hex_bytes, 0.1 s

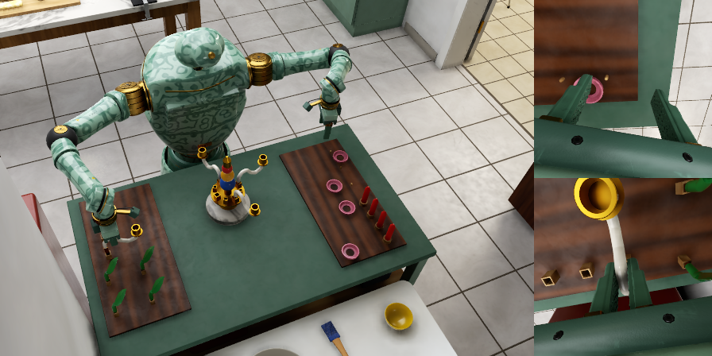R -419 1410 871, -1 100 0, 38 1 -92, 12. L 273 1386 1359, 0 100 0, -11 0 99, 70. Base. Camera 1509, 3 78 63, 100 -4 0

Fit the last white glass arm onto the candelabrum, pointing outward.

80B7FD7728027FC854F9A8008008008008008005C2800800800
